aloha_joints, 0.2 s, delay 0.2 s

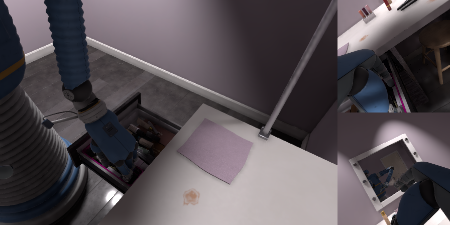R joints 88 44 41 125 -38 92 10, 671 -191 391, 77 58 -25, 63 -66 40, 154, tips 26 -17 196, 37 167 199, 7 168 200, -22 168 194. L joints 103 -9 10 98 25 33 -17, 646 117 65, -5 1 -100, -100 0 5, 44, tips 26 -27 198, 26 -124 200, 11 -70 120, -18 -65 107. Torso joints 316. Camera 1010 -148 775, -37 61 -70, 83 56 5
[1.793, -0.159, 0.179, 1.718, 0.429, 0.577, -0.292, 0.29, 0.026, -0.027, 0.198, 0.026, -0.124, 0.200, 0.011, -0.070, 0.120, -0.018, -0.065, 0.107, 1.534, 0.766, 0.719, 2.177, -0.658, 1.603, 0.170, 1.00, 0.026, -0.017, 0.196, 0.037, 0.167, 0.199, 0.007, 0.168, 0.200, -0.022, 0.168, 0.194, 0.316]

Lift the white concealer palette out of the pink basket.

[1.794, -0.160, 0.179, 1.720, 0.431, 0.577, -0.292, 0.23, 0.026, -0.037, 0.198, 0.027, -0.115, 0.200, 0.011, -0.070, 0.120, -0.018, -0.065, 0.107, 1.534, 0.766, 0.719, 2.177, -0.658, 1.603, 0.170, 1.00, 0.026, -0.017, 0.196, 0.037, 0.167, 0.199, 0.007, 0.168, 0.200, -0.022, 0.168, 0.194, 0.316]
